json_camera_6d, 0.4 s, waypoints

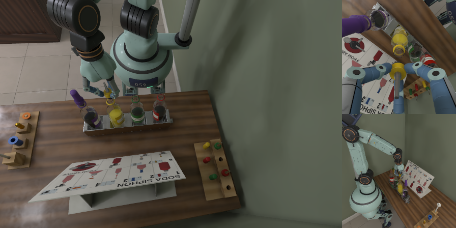R -203 -73 578, -2 53 85, 93 -29 21, 23, tips 0 -22 145, 17 9 145, -16 9 145. Base. Camera 811, 10 -44 -89
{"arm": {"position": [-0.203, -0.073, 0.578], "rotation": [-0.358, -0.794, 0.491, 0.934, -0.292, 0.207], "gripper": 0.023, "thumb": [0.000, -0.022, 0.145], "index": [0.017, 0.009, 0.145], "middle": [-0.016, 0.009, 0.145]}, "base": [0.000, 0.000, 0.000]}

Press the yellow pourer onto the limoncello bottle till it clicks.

{"arm": {"position": [-0.215, -0.078, 0.582], "rotation": [-0.375, -0.823, 0.427, 0.927, -0.319, 0.199], "gripper": 0.009, "thumb": [0.000, -0.012, 0.140], "index": [-0.002, 0.001, 0.136], "middle": [0.002, 0.001, 0.135]}, "base": [0.000, 0.000, 0.000]}
